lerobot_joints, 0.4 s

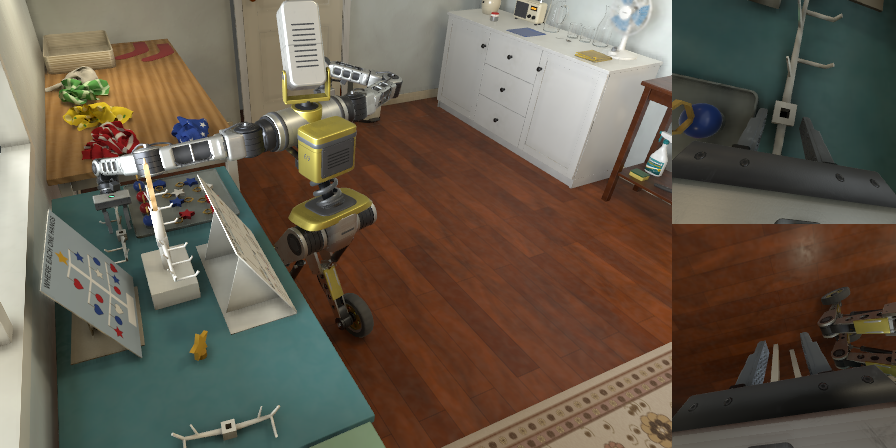R joints 79 75 -68 117 94 -107 -34, 351 -345 170, -9 -5 -99, -97 25 7, 45. L joints 82 76 -106 67 -97 99 -24, 281 607 33, -56 15 -82, 26 97 0, 46. Torso joints 297. Base. Camera -1203 947 1026, 61 -54 -58, -65 -76 2
{"right_j1.pos": 79.3, "right_j2.pos": 75.2, "right_j3.pos": -68.3, "right_j4.pos": 116.7, "right_j5.pos": 93.7, "right_j6.pos": -107.0, "right_j7.pos": -34.0, "right_grip.pos": 41, "left_j1.pos": 81.9, "left_j2.pos": 76.1, "left_j3.pos": -106.1, "left_j4.pos": 66.5, "left_j5.pos": -96.6, "left_j6.pos": 99.4, "left_j7.pos": -24.2, "left_grip.pos": 42, "t1.pos": 296.8, "forward.pos": 0.0, "left.pos": 0.0, "turn_left.pos": 0.0}

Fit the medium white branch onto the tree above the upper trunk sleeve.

{"right_j1.pos": 79.3, "right_j2.pos": 75.2, "right_j3.pos": -68.3, "right_j4.pos": 116.7, "right_j5.pos": 93.7, "right_j6.pos": -107.0, "right_j7.pos": -34.0, "right_grip.pos": 41, "left_j1.pos": 81.4, "left_j2.pos": 76.4, "left_j3.pos": -106.2, "left_j4.pos": 66.7, "left_j5.pos": -96.5, "left_j6.pos": 98.6, "left_j7.pos": -24.1, "left_grip.pos": 42, "t1.pos": 296.8, "forward.pos": 0.0, "left.pos": 0.0, "turn_left.pos": 0.0}
